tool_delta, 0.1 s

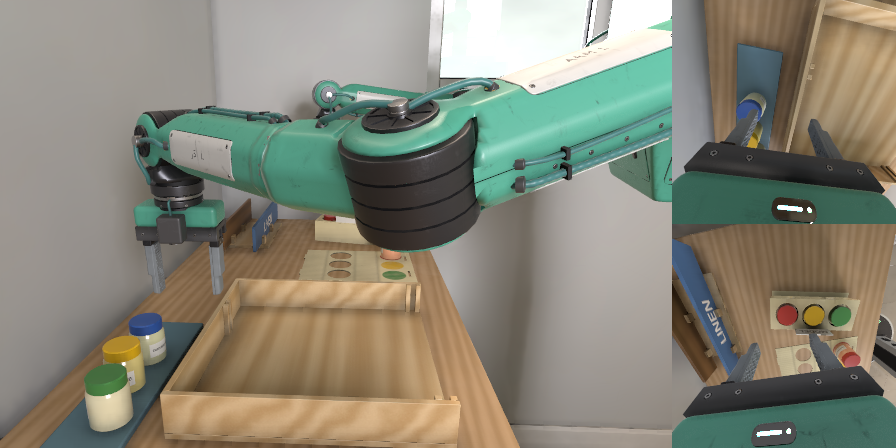R -21 215 1225, 1 100 1, 100 -1 -4, 73. L -211 267 626, 1 100 4, 100 -1 -5, 75. Base. Camera 390, 0 27 96, 100 -1 0

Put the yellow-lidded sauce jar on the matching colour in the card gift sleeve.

R500500500500500500500 L455468498501498500500 B500500500
